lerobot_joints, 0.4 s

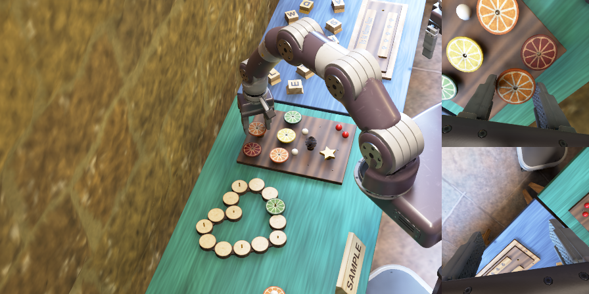R joints 18 7 9 134 0 30 -18, 313 -271 278, 0 0 -100, 0 100 0, 94. L joints 1 52 29 65 1 34 -22, 530 198 76, 0 -1 -100, 35 94 -1, 54. Torso joints 852. Base. Camera -465 890 1376, 57 -33 -75, -56 -83 -7
{"right_j1.pos": 18.2, "right_j2.pos": 7.3, "right_j3.pos": 9.0, "right_j4.pos": 133.5, "right_j5.pos": 0.1, "right_j6.pos": 30.4, "right_j7.pos": -18.3, "right_grip.pos": 100, "left_j1.pos": 1.3, "left_j2.pos": 52.3, "left_j3.pos": 28.8, "left_j4.pos": 64.7, "left_j5.pos": 0.7, "left_j6.pos": 33.9, "left_j7.pos": -22.4, "left_grip.pos": 58, "t1.pos": 851.8, "forward.pos": 0.0, "left.pos": 0.0, "turn_left.pos": 0.0}

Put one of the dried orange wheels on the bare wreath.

{"right_j1.pos": 18.1, "right_j2.pos": 7.2, "right_j3.pos": 9.0, "right_j4.pos": 133.5, "right_j5.pos": 0.1, "right_j6.pos": 30.3, "right_j7.pos": -18.2, "right_grip.pos": 100, "left_j1.pos": 12.1, "left_j2.pos": 44.2, "left_j3.pos": 35.3, "left_j4.pos": 75.0, "left_j5.pos": -0.2, "left_j6.pos": 26.0, "left_j7.pos": -33.4, "left_grip.pos": 56, "t1.pos": 851.8, "forward.pos": 0.0, "left.pos": 0.0, "turn_left.pos": 0.0}
